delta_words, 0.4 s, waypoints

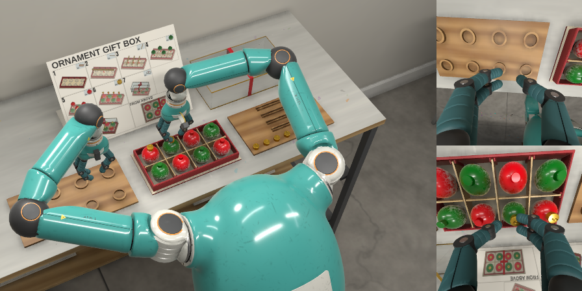R -61 1446 1178, -3 100 -1, -88 -3 -47, 24, tips 0 -21 146, 12 20 147, -12 20 146. L -280 1410 1001, -4 100 -1, 88 4 47, 23, tips 0 21 145, 12 -19 146, -12 -19 147. Base. Camera 1543, 4 79 62, 100 -5 0

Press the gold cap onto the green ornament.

R right 7 down 10 away 3 tipaway 0 open 1t500499500i500500500m500500500 L right 0t500500500i500500500m500500500 B500500500
